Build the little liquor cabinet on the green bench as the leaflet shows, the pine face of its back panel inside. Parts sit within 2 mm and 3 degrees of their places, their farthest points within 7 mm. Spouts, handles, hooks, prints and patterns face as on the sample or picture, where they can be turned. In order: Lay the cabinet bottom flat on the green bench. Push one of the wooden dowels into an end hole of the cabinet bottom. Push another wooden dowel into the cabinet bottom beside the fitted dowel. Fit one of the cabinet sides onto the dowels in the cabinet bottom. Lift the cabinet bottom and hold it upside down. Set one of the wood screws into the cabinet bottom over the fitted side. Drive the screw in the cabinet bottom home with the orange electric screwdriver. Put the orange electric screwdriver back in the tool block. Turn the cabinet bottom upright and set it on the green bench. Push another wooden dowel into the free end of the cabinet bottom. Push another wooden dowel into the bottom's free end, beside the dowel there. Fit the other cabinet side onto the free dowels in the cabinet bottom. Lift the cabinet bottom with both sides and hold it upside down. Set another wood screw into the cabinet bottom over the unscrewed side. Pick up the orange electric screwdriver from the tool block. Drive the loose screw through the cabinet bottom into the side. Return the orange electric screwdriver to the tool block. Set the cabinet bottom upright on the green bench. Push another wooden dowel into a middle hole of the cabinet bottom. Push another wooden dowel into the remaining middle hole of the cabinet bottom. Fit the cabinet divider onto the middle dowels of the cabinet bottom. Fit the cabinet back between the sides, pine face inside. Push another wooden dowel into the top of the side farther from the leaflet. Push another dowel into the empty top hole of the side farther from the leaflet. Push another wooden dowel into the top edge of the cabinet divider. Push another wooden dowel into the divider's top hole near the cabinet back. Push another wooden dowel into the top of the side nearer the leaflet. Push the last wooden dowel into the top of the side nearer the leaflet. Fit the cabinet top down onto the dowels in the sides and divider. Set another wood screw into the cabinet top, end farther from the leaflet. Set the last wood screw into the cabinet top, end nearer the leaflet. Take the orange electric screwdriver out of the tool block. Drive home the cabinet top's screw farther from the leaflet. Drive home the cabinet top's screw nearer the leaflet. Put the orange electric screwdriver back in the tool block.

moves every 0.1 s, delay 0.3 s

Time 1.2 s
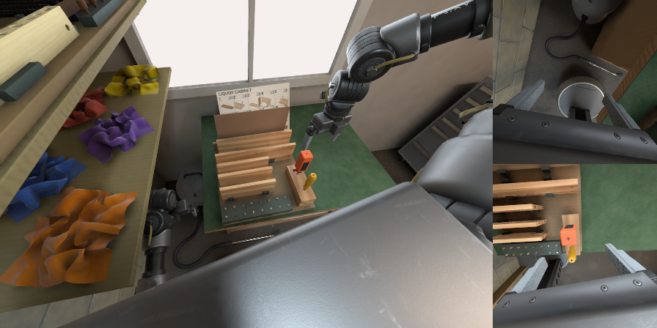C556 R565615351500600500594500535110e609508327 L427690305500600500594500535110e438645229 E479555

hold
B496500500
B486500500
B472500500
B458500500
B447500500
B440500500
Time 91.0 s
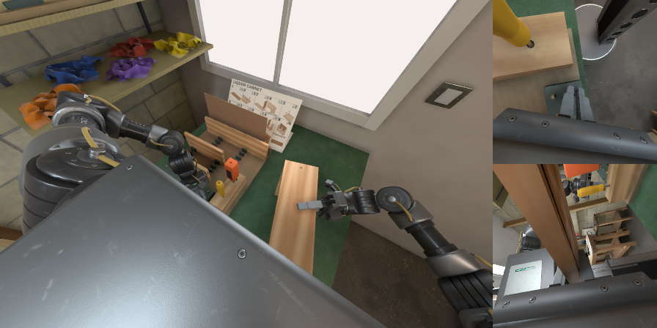C556 R539628295400500491500600501015e620609239 L450676323518595475418500442007e387574341 E534555

L503453501493499492500
L504447501490498490500
L506444503489498489500
L507442504490499489500
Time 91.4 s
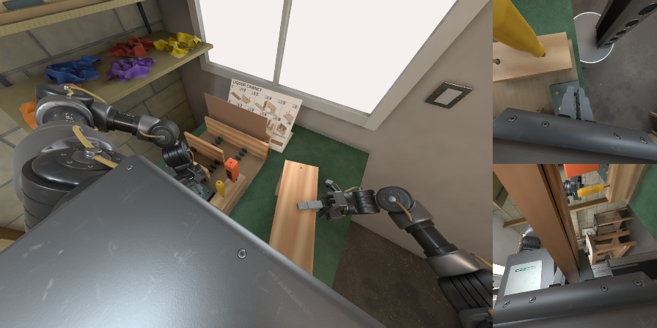C556 R539628295400500491500600501015e620609240 L450664323522594473419502442007e382567339 E534555

L508442506490500489500
L510443508491500490500
L514445509492500491500
L518446510493500492500
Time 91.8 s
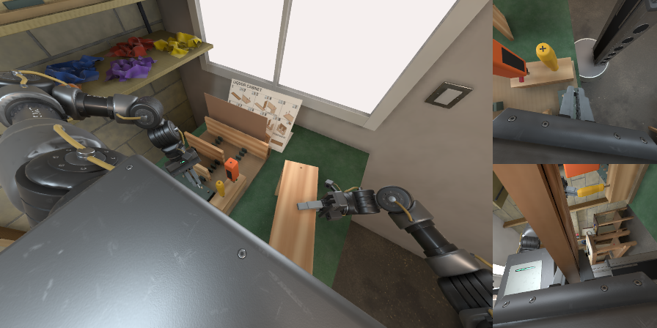C556 R539628295400500491500600501015e620609240 L452641324535586462421506439007e375556332 E534555

L525450510494501494500
L532453510495501495500
L541462509496501496500
R501499500 L547471508497501497500e530505533
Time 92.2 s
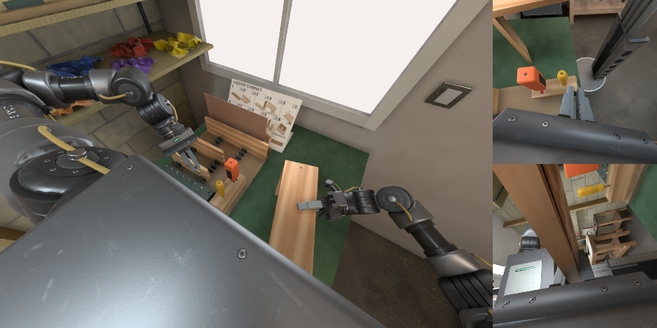C556 R539628295400500491500600501015e620609240 L457618328545576453422509438007e372551329 E534555

L553479505
L555486504500501499500
L556492501501502500500
L556496499503502501500
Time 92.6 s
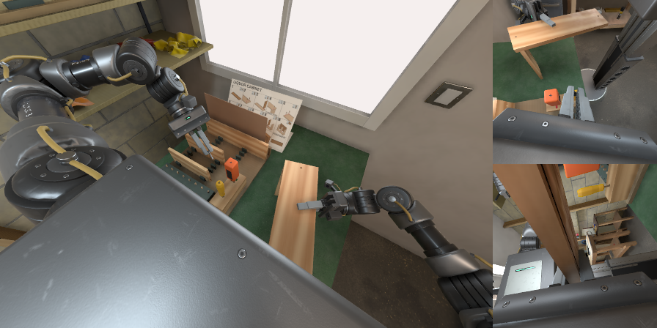C556 R539628295400500491500600501015e620609240 L473602331548571448421510439007e381553340 E534555

L555499497504502503500
L555501496505502504500
L555503495506502505500
L555505493507502506500e571490521
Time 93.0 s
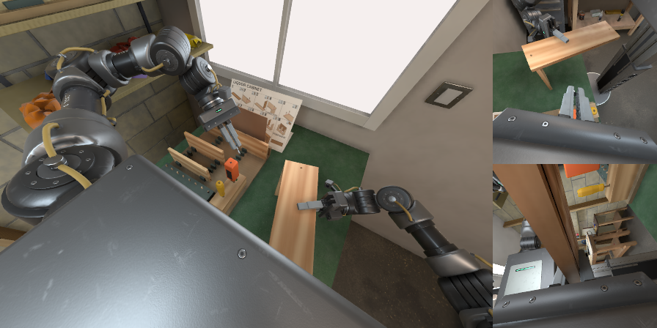C556 R539628295400500491500600501015e620609239 L495598332547572448420510441007e401556355 E534555

L554506493508503507500e572479514
L553508493510503508500e573471509
L552512494511503509500e576470501
L550516495511503510500e576471494
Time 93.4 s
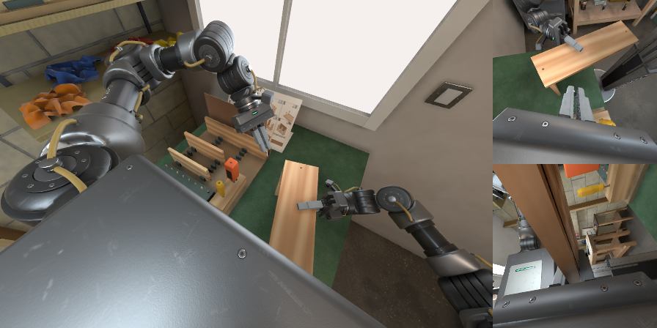C556 R539628295400500491500600501015e620609239 L518600330540578452417509445007e429555365 E534555

L545522497511503510500e571477489
L537526498510503509500e563487485
L525525500508502507500e546496487
L515519501506501505500e530496490
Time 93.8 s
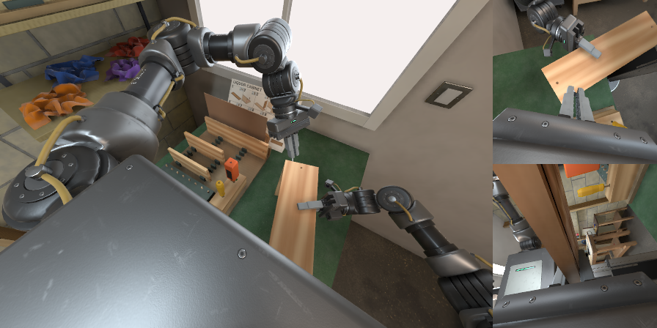C556 R539628295400500491500600501015e620609240 L539604328527589462413505450007e460543366 E534555

L506510501
hold
hold
L499500500
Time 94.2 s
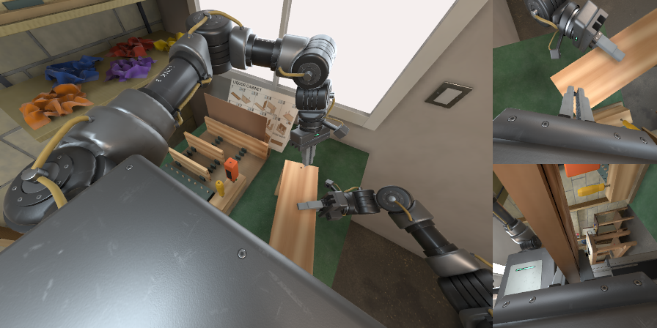C556 R539628295400500491500600501015e619609240 L550614327515595472412501453007e480540361 E534555

hold
hold
L498503505
L495506509
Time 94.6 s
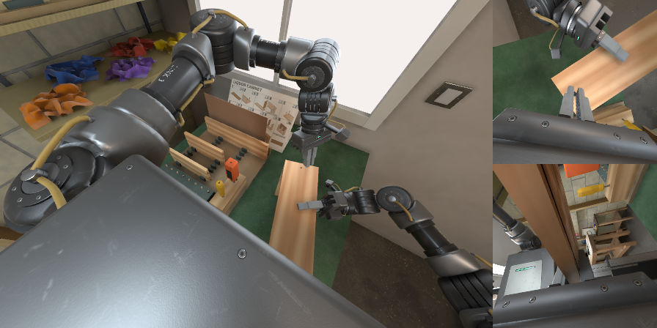C556 R539628295400500491500600501015e620609240 L551615327515595473412501453007e482539360 E534555

L495508509
L496508506
L498508502
L500508500
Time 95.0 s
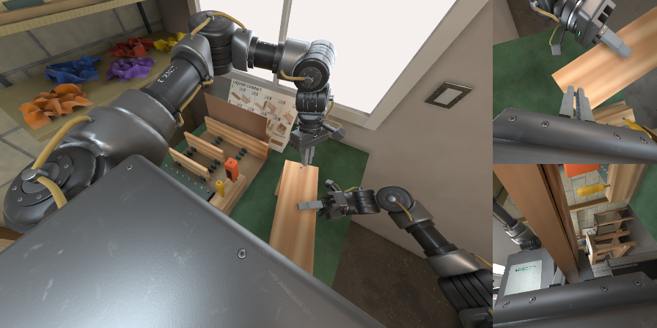C556 R539628295400500491500600501015e620609240 L550616330515595473412501453007e480540361 E534555

L501510500
L500511500
hold
L500502500
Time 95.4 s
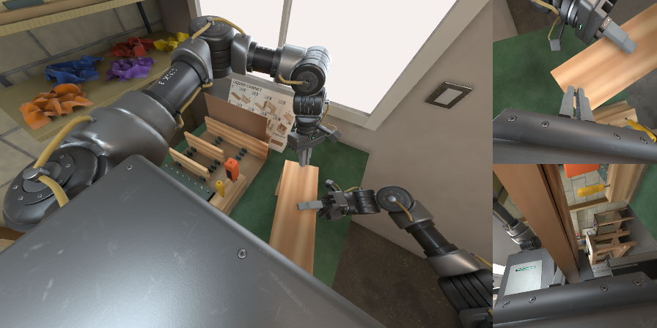C556 R539628295400500491500600501015e620609240 L549620331515595473412501453007e480542361 E534555

hold
hold
hold
L500500500500500500514
hold
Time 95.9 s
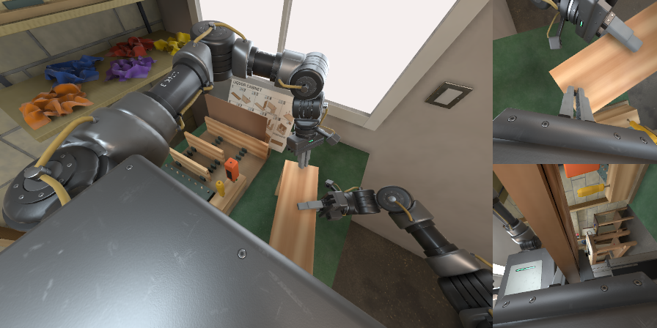C556 R539628295400500491500600501015e620609240 L549622331515595473412501453007e480545361 E534555

hold
hold
L500498500
L500489500
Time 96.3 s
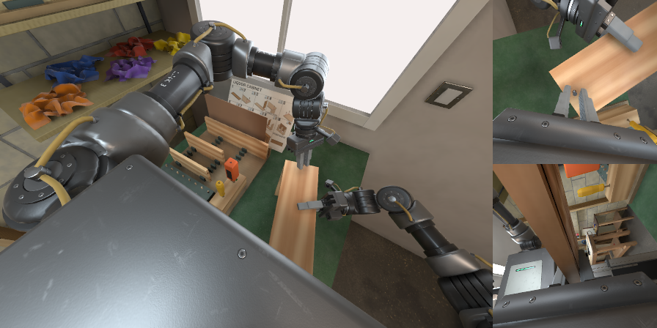C556 R539628295400500491500600501015e620609240 L549622331515595473412501453021e480544361 E534555

L499480500500501500540
L493481502501503501540
L484488504502507501532
L474495507502512501500
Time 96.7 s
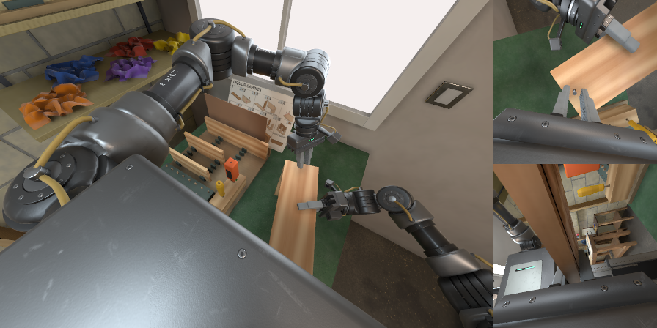C556 R539628295400500491500600501015e620609239 L550619331515595473412501453027e480544361 E534555

L465500509503516501500e479484504
L460502510503519501500e477479503
L459502510502519502500e477483503
L458503509501519502500e477491503
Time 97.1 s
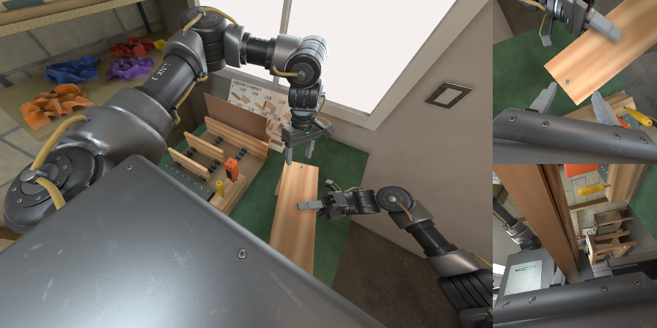C556 R539628295400500491500600501015e620609240 L542615333511596474407501464066e476539362 E534555

L458504508501519502500
L457504507500520502500
L456504506499520502500e477491501
L457504504498519502500e477488500
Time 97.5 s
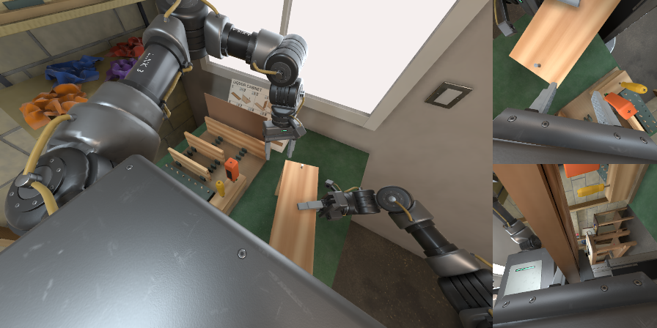C556 R539628295400500491500600501015e620609240 L525616337502597475400500491066e466532364 E534555

L456505502498519501500e476489499
L457506500497519501500e477497500
L457507499496519501500
L460510499496518501500
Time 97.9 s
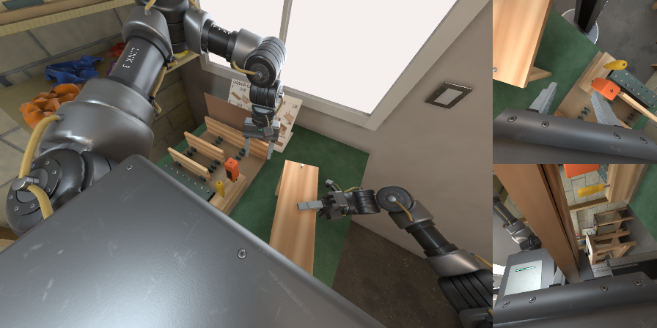C556 R539628295400500491500600501015e620609240 L507618339493596474402498519066e456529364 E534555

L464511499496516501500
L473510498496513501500
L482508498497509501500
L492504499
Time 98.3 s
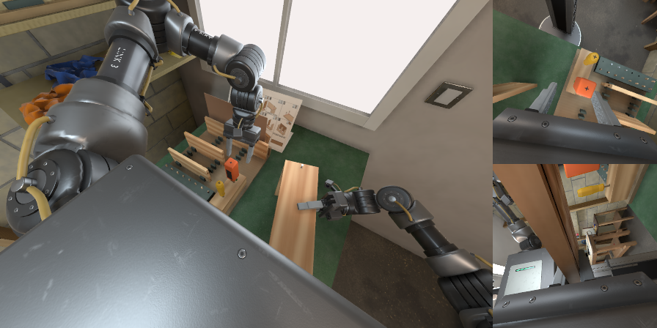C556 R539628295400500491500600501015e620609240 L490622339485595472410499544066e446529365 E534555

hold
L500500500500500500500
L500500500
hold
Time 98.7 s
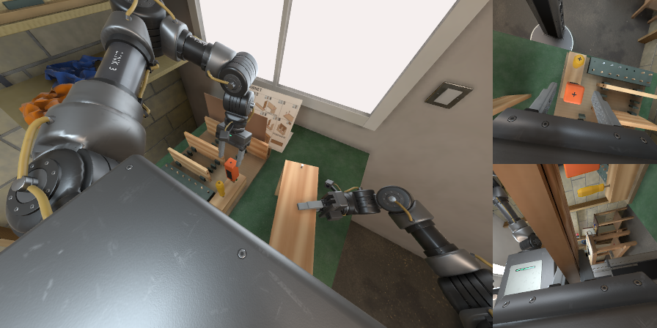C556 R539628295400500491500600501015e620609240 L484625338481594471415500553066e442532365 E534555

L499503500
L498510501500501499500
L498518501
L498522501
L499525500
L500526500
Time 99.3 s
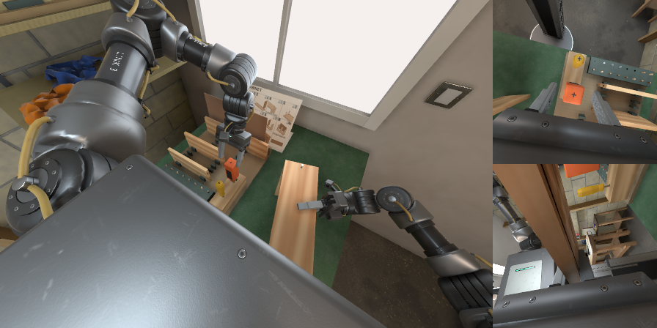C556 R539628295400500491500600501015e620609240 L483626339482594471416500554066e442533365 E534555

L501526499e506514503
L501526499
L500524500
L500520500
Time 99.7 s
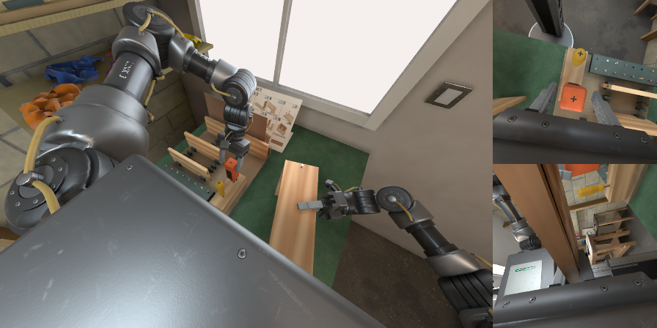C556 R539628295400500491500600501015e620609239 L483636339482594471416501554066e443540366 E534555

L500513500
hold
L500501500
hold
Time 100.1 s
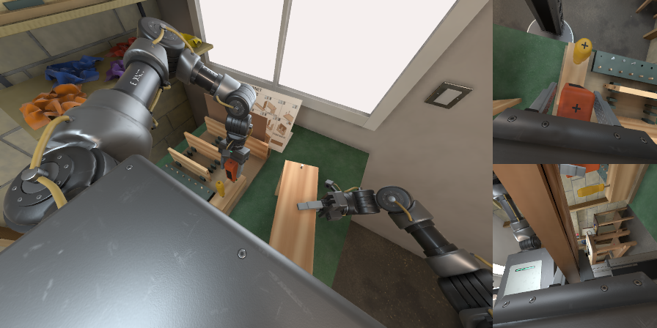C556 R539628295400500491500600501015e620609240 L483646339482594471416501554066e446546367 E534555

L500500500500500500460
L500500500500500500460
L500500500500500500460
L500500500500500500460
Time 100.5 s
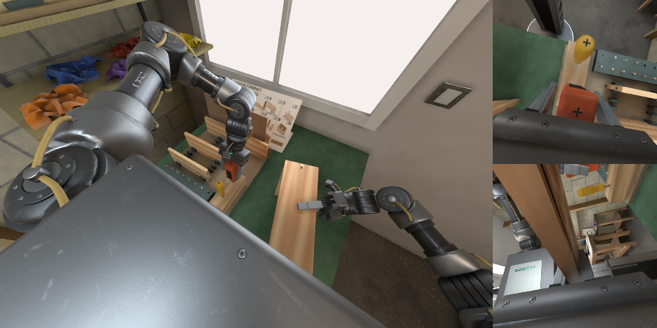C556 R539628295400500491500600501015e620609240 L483648339482594471416501554066e446547367 E534555

L500500500500500500490
L500500500500500500490
L499496500500500500490
L499489500
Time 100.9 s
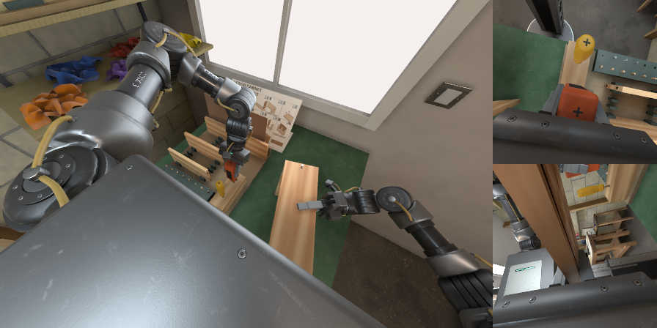C556 R539628295400500491500600501015e620609240 L483648339482594471416501554042e446547367 E534555

L500481500
L500476499501500500500
L500472499
L500467500
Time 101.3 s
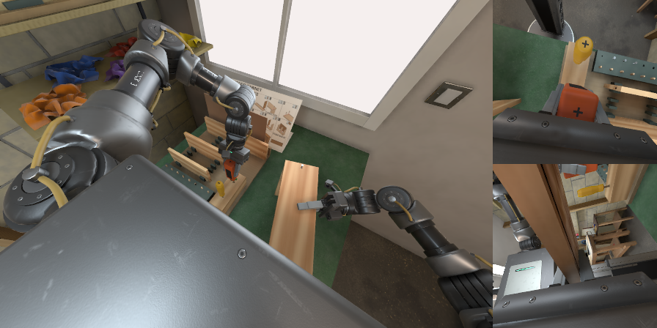C556 R539628295400500491500600501015e620609239 L483646339482594470416501554042e445546367 E534555

L501463500500499500500
L503462499500497500500e493473495
L509459498500495500500e497472494
L516454496500492500500e500470493
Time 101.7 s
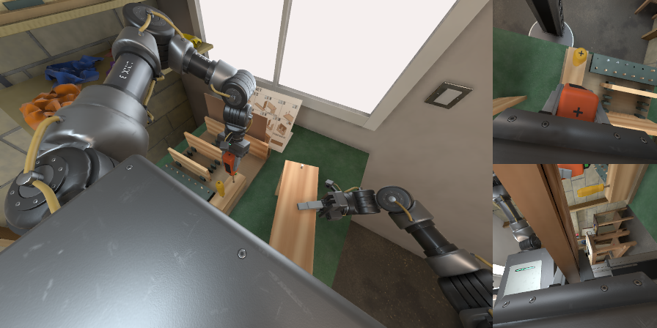C556 R539628295400500491500600501015e620609239 L483634339482594471416501554042e443539366 E534555

L523450495501489500500
L528449494501487500500
L532452493501487500500e513463488
L535456493500488500500e518464487
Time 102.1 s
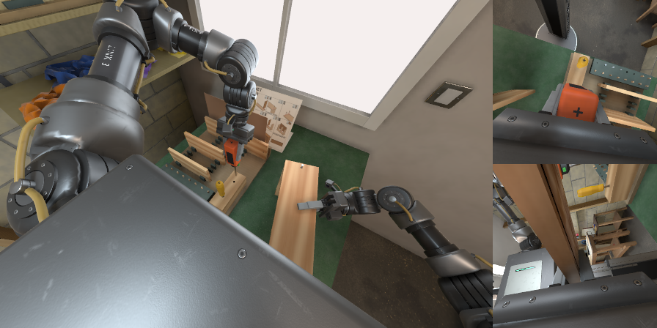C556 R539628295400500491500600501015e620609239 L488616338485594470411501546042e441528364 E534555

L540459492500488500500e523471488
L545463491500487500500e525480491
L548468491500487500500e531484491
L550473490500488499500e535488491
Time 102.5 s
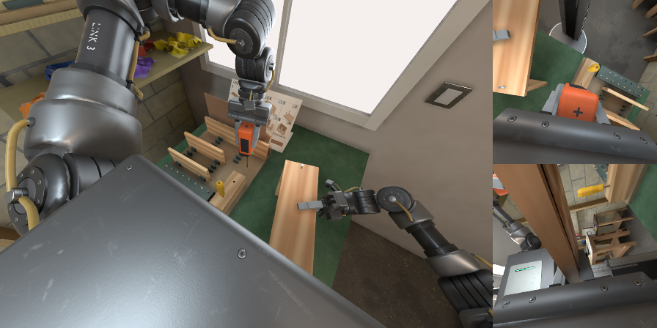C556 R539628295400500491500600501015e620609239 L501597335491595469404500530042e446514359 E534555

L553479489500488499500e538492490
L554484489499487500500e541496490
L554488489499488500500e542498489
L553492490499489500500e540501489
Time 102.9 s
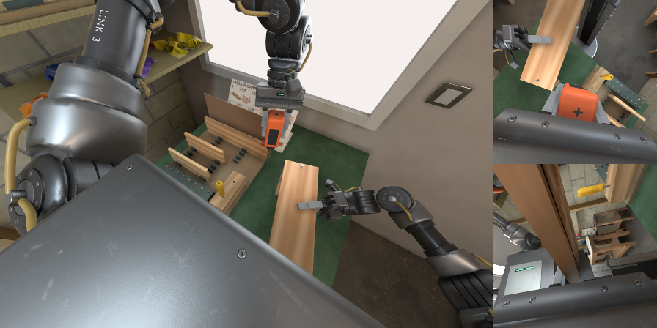C556 R539628295400500491500600501015e620609239 L521585331496595468401500512042e458507355 E534555

L544496491500490499500e533503490
L531498493500492499500e524503492
L517498496
L506499499
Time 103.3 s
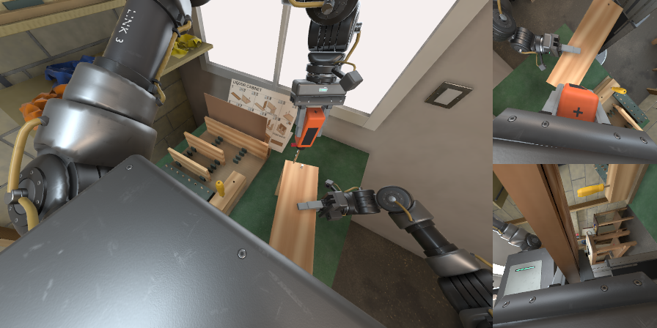C556 R539628295400500491500600501015e620609240 L543580327501594466400500495042e475506351 E534555

L501499500500500500500
hold
hold
hold
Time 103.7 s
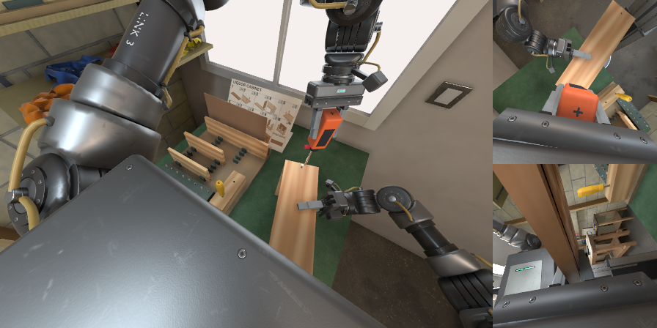C556 R539628295400500491500600501015e620609240 L549580326504594467400500490042e482506349 E534555

hold
hold
L498499500
hold
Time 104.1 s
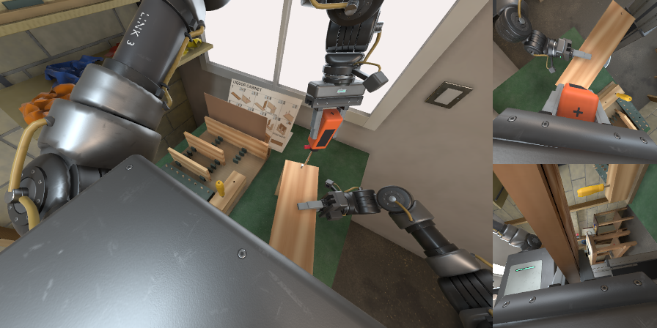C556 R539628295400500491500600501015e620609240 L549580326503594467400500490042e483506348 E534555

hold
L500499499
hold
hold
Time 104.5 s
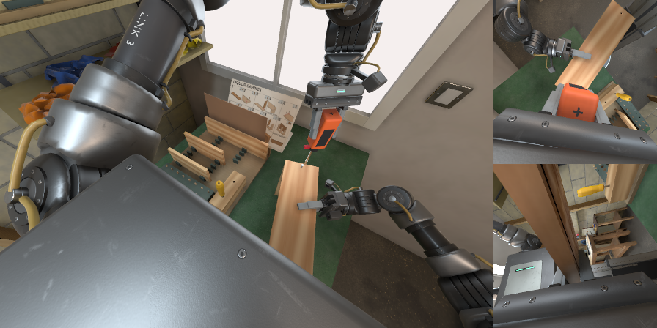C556 R539628295400500491500600501015e620609239 L549580326503594467400500490042e483506348 E534555

L499501503
L499503507
L499505508
L499505506
L500505503
L500505500
